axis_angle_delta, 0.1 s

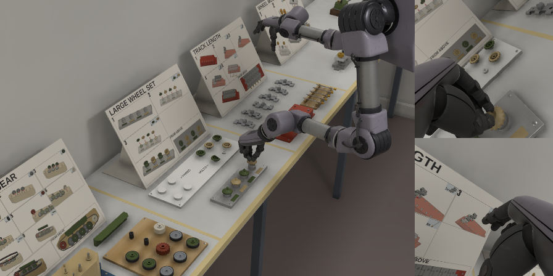R 760 -148 239, 34 -5 -94, 94 -6 34, 96, tips 15 -12 123, 26 105 124, 5 106 125, -16 106 122, -40 102 103. L 347 309 63, 4 1 -100, -99 -15 -4, 0, tips 15 -39 124, 21 -55 126, 5 -48 124, -12 -42 56, -28 -39 51. Base. Camera -899 1566 1274, 64 -54 -54, -64 -77 1

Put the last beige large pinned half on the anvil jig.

right position: 0.0 0.0 0.0
left position: 0.0 0.0 -0.1; rotation: -0.13 -0.46 0.88 1.2; thumb: 0.1 -0.7 -0.2; index: -0.1 0.7 -0.3; middle: 0.0 0.1 -0.1; ring: 0.0 0.0 0.0; little: 0.0 0.0 0.0
base: 0.0 0.0 0.0
